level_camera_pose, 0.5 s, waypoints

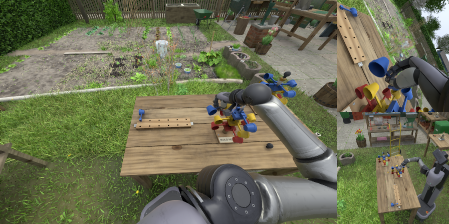R 239 402 364, 8 99 8, -34 -5 94, 2, tips 13 34 103, 19 48 104, 5 48 104, -8 36 47. Base. Head -33 50. Camera 647, 0 77 64, 100 0 0
R560601341508599508466495594002t500500500i500500500m500500500r500500500 B500500500 E500500

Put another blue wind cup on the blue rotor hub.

R576601340511599504490497599000t500509497i500496499m500496498 E501500
